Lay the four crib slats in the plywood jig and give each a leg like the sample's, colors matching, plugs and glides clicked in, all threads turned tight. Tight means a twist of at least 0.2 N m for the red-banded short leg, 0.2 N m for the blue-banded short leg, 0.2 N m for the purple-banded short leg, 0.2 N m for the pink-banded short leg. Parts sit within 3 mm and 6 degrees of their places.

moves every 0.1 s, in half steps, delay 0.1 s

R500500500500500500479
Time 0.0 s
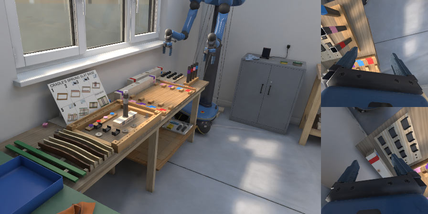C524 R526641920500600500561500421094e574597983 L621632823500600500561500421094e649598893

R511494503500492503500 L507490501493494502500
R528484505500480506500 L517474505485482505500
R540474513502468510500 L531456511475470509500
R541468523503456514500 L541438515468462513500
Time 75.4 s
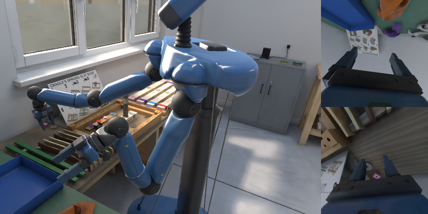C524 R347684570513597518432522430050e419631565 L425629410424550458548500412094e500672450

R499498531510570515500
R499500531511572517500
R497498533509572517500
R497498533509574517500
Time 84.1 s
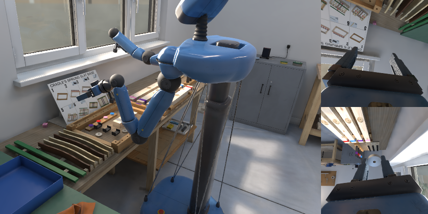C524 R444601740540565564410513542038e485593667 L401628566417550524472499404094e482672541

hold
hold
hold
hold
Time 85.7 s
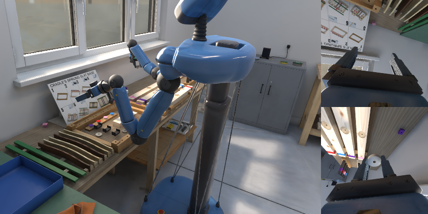C524 R464637755518587546402517506038e505626681 L401629564417550524472500404094e482672540

R575592520472470512500
R571590517475470511500
R560588516479476512500
R545584516485482511500
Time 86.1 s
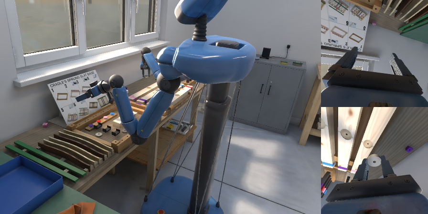C524 R479655759503595530402508484038e522639686 L401629565417550524472500404094e482672540

R525566510491490506500
R509544501
R501520498500498500500
hold
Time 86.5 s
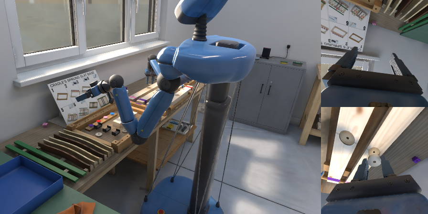C524 R487672762494598520404500472038e529645686 L401629565417550524472500404094e482672540

hold
hold
hold
hold
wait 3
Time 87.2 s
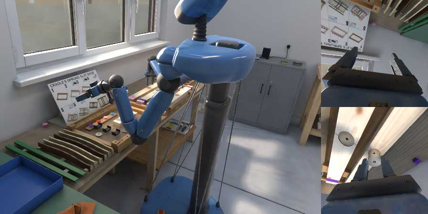C524 R487674761494598520404500472038e529645686 L401629565417550524472500404094e482672540

R502498501
hold
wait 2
R500514500
R499530502
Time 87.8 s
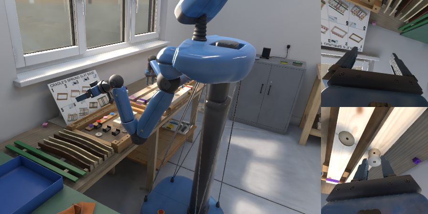C524 R487673762494598520404500472038e529645686 L401629565417550524472500404094e482672540

R499534502
R499528502
R500522500
R501516498
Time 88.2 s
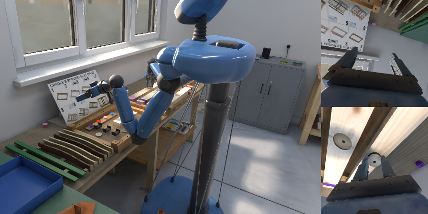C524 R487680762494598520404500472038e530647685 L401629565417550524472500404094e482672540

hold
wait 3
R500502500500500500514
hold
hold
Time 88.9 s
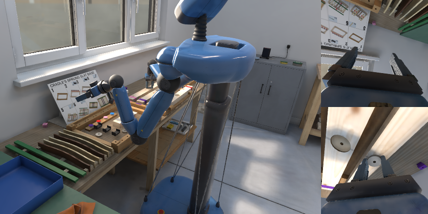C524 R487682762494598520404500472038e530647684 L401629564417550524472500404094e482672540

hold
hold
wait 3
R500492500
R501482496500500500506
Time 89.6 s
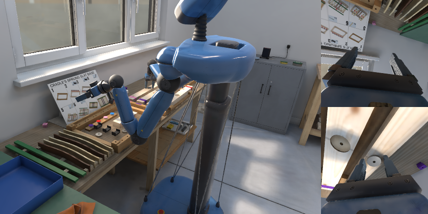C524 R487682762494598520404500471052e530647684 L401629564417550524472500404094e482672540

R499474477502498501500
R497474453500494503500
R489480423499490504500
R481490397501488506500
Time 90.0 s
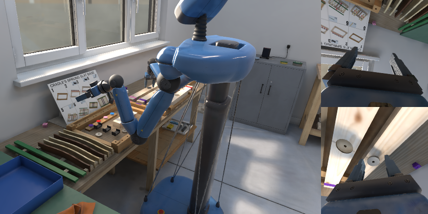C524 R487679758493598521405499470058e531650681 L401629565417550524472500404094e482672540

R470498384504484508500
R463500381506482509500
R461500380507482510500
R461500380507482510500
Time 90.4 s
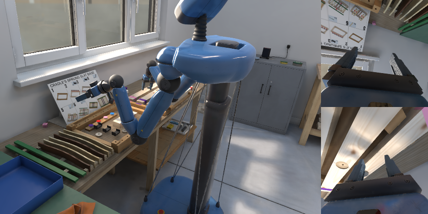C524 R482676736486596522408495460058e533662666 L401629564417550524472500404094e482672540

R464500380507482510500
R467500379505482511500
R473500377504480508500
R479500376504480508500
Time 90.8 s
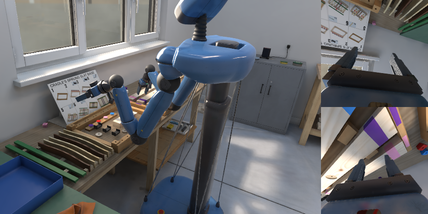C524 R473676706473593525416491446058e537670650 L401629564417550524472500404094e482672540

R486504373503478507500
R494506372500476503500
R503510374499474502500
R510512374499472502500
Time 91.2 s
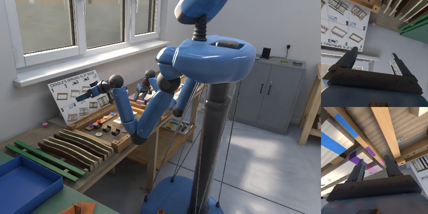C524 R470677678466591523427489433058e544675637 L401629564417550524472500404094e482672540

R513508373502470501500
R511504372502468501500
R504508372498466499500
R497512372498466496500
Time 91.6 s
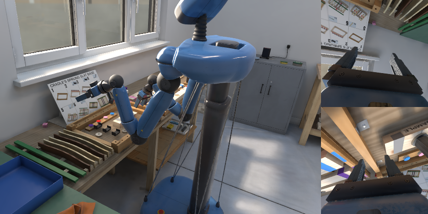C524 R472678650460590516443490418058e554678628 L401629564417550524472500404094e482672540

R486514373498464496500
R474514375499460494500
R461508377501454496500
R444500383504448495500
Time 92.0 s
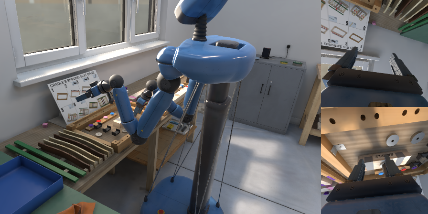C524 R471681626460592506464491407058e555678625 L401629564417550524472500404094e482672540

R429494394508442496500
R415490406512434494500
R406490422514430491500
R403492437515428489500
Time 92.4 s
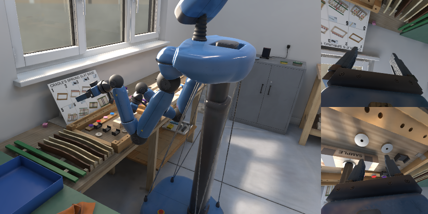C524 R455681599465593495510498401058e538674618 L401629564417550524472500404094e482672540

R412498448517432487500
R423502456516438485500
R435508460515446483500
R447512461513452482500
